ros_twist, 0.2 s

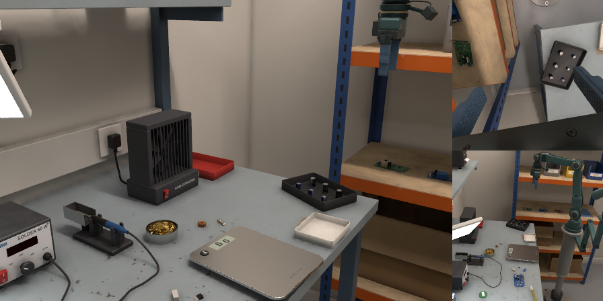R 329 -199 335, 0 0 -100, -10 100 0, 110. Camera 13 953 491, 55 -78 -32, -82 -58 0

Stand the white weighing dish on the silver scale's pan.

twist: {linear: {x: 0.036, y: 0.156, z: -0.152}, angular: {x: 0.05, y: -0.02, z: 0.83}}
gripper: {position: 0.110}
